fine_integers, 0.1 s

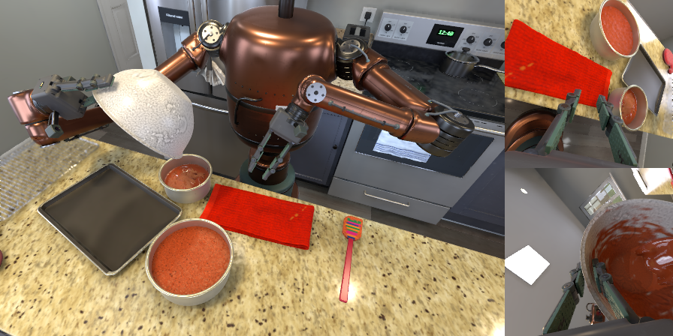R 584 -264 410, -6 94 35, -41 29 -86, 18. L 447 54 136, 43 -36 -83, 2 -91 41, 37. Camera 1029 175 712, -70 -18 -70, -28 96 4
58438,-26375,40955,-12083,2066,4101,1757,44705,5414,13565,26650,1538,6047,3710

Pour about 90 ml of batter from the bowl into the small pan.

59876,-27685,39716,-11213,2647,4677,47,44690,5417,13582,26647,1535,6050,3710
